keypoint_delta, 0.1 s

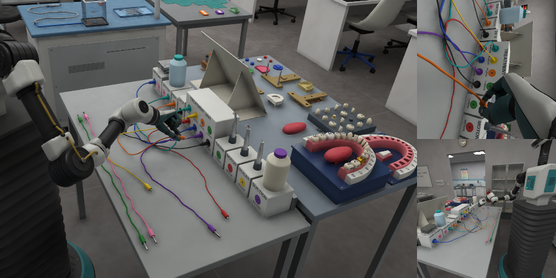R -34 876 1275, 70 71 -10, 13 0 99, 1, tips 15 36 124, 17 59 126, 6 45 63, -10 43 56, -22 42 51. Base. Camera 1022, 5 57 82, 100 -9 0

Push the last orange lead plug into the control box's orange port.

R506498512505501533498501524t503522491i503477490m500500500r500500500l500500500 B500500500
